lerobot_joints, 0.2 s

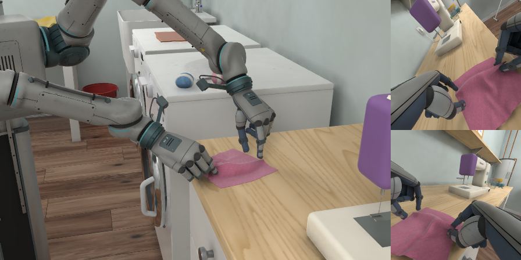R joints 98 -18 63 65 31 40 -64, 559 341 815, 12 59 -80, 97 12 23, 0, tips 21 42 122, 22 56 122, 6 28 81, -8 26 73, -17 29 64. L joints 138 6 -42 99 -109 41 79, 535 478 831, -3 1 -100, -99 -11 3, 2, tips 21 -39 123, 21 -83 123, 5 -28 81, -8 -26 73, -17 -29 64. Torso joints 679. Camera 1257 -141 1269, -78 50 -38, 54 84 -1
{"right_j1.pos": 97.6, "right_j2.pos": -17.7, "right_j3.pos": 63.2, "right_j4.pos": 64.5, "right_j5.pos": 30.5, "right_j6.pos": 40.2, "right_j7.pos": -63.9, "right_grip.pos": 0, "right_thumb_x.pos": 20.8, "right_thumb_y.pos": 41.8, "right_thumb_z.pos": 122.4, "right_index_x.pos": 21.7, "right_index_y.pos": 56.4, "right_index_z.pos": 121.5, "right_middle_x.pos": 5.7, "right_middle_y.pos": 28.5, "right_middle_z.pos": 81.1, "right_ring_x.pos": -8.5, "right_ring_y.pos": 25.8, "right_ring_z.pos": 72.8, "right_little_x.pos": -17.3, "right_little_y.pos": 29.1, "right_little_z.pos": 64.2, "left_j1.pos": 137.6, "left_j2.pos": 5.7, "left_j3.pos": -41.8, "left_j4.pos": 98.6, "left_j5.pos": -109.0, "left_j6.pos": 41.5, "left_j7.pos": 78.8, "left_grip.pos": 2, "left_thumb_x.pos": 21.3, "left_thumb_y.pos": -38.7, "left_thumb_z.pos": 122.6, "left_index_x.pos": 20.8, "left_index_y.pos": -82.6, "left_index_z.pos": 122.7, "left_middle_x.pos": 5.2, "left_middle_y.pos": -28.4, "left_middle_z.pos": 81.4, "left_ring_x.pos": -8.5, "left_ring_y.pos": -26.0, "left_ring_z.pos": 72.7, "left_little_x.pos": -17.2, "left_little_y.pos": -28.9, "left_little_z.pos": 63.9, "t1.pos": 679.1}

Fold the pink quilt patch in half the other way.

{"right_j1.pos": 97.6, "right_j2.pos": -17.7, "right_j3.pos": 63.2, "right_j4.pos": 64.4, "right_j5.pos": 30.6, "right_j6.pos": 40.2, "right_j7.pos": -64.0, "right_grip.pos": 0, "right_thumb_x.pos": 21.2, "right_thumb_y.pos": 44.2, "right_thumb_z.pos": 121.4, "right_index_x.pos": 21.4, "right_index_y.pos": 53.2, "right_index_z.pos": 120.7, "right_middle_x.pos": 5.2, "right_middle_y.pos": 28.4, "right_middle_z.pos": 81.4, "right_ring_x.pos": -8.7, "right_ring_y.pos": 25.7, "right_ring_z.pos": 72.5, "right_little_x.pos": -16.8, "right_little_y.pos": 29.5, "right_little_z.pos": 64.6, "left_j1.pos": 137.3, "left_j2.pos": 6.3, "left_j3.pos": -41.4, "left_j4.pos": 98.8, "left_j5.pos": -108.0, "left_j6.pos": 40.9, "left_j7.pos": 77.8, "left_grip.pos": 2, "left_thumb_x.pos": 21.2, "left_thumb_y.pos": -39.0, "left_thumb_z.pos": 122.1, "left_index_x.pos": 20.8, "left_index_y.pos": -83.3, "left_index_z.pos": 122.7, "left_middle_x.pos": 5.3, "left_middle_y.pos": -28.3, "left_middle_z.pos": 81.4, "left_ring_x.pos": -8.6, "left_ring_y.pos": -26.0, "left_ring_z.pos": 72.3, "left_little_x.pos": -16.8, "left_little_y.pos": -29.0, "left_little_z.pos": 64.7, "t1.pos": 679.0}
